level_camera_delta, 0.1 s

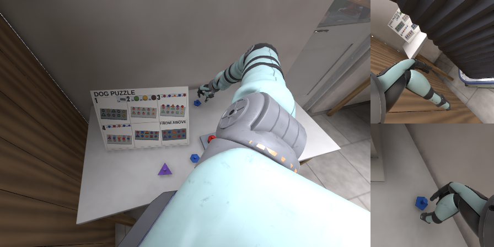R 119 635 663, 0 100 -1, -67 0 74, 24, tips 13 14 104, 13 64 105, 5 36 62. L -240 660 -310, 0 100 0, 5 0 -100, 81, tips 13 10 103, 18 -89 104, 3 -90 105. Base. Head -55 52. Camera 1475, 2 80 60, 100 -3 0

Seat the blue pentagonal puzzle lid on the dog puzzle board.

R476513522501514500501t500500500m500500500 L500500500 B500500500
